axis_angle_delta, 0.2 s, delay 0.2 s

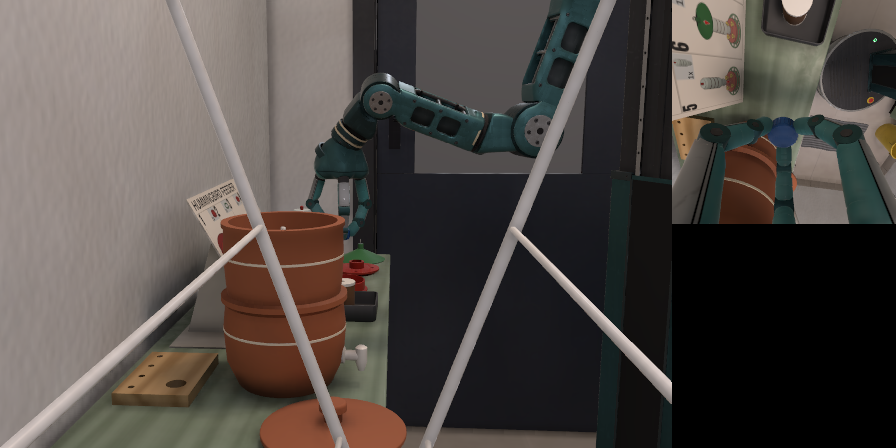R 484 -134 207, 1 -1 -100, -73 68 -1, 27, tips 0 -23 151, 18 10 151, -18 11 151. Base. Camera 857 1001 418, -30 -94 -17, -95 31 -1

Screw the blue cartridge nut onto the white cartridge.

position: 3.8 3.8 8.2; rotation: 0.06 0.06 1.00 9.4; gripper: 1.2; thumb: 0.0 1.3 -0.5; index: -1.7 -0.9 -0.8; middle: 1.7 -0.9 -0.8
base: 0.0 0.0 0.0
